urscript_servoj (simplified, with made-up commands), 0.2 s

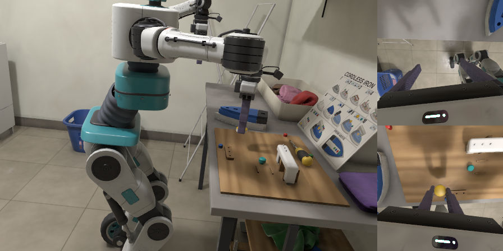R joints 95 53 -98 122 -89 85 -89, 380 -203 80, 0 1 -100, -38 -93 -1, 37. L joints 109 85 -83 129 -72 109 -133, 299 356 212, 0 0 -100, 0 -100 0, 128. Torso joints 303. Base. Camera 30 -1151 451, 16 92 -36, 99 -13 10
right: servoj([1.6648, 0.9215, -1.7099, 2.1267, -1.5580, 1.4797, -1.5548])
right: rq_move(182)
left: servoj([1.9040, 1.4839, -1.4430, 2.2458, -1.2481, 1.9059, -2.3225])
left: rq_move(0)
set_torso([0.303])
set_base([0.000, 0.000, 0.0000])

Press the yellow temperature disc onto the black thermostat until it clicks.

right: servoj([1.7244, 0.7834, -1.6873, 2.0360, -1.4752, 1.5128, -1.5117])
right: rq_move(255)
left: servoj([1.9073, 1.4807, -1.4402, 2.2414, -1.2440, 1.9107, -2.3221])
set_torso([0.301])
set_base([0.000, 0.000, 0.0001])
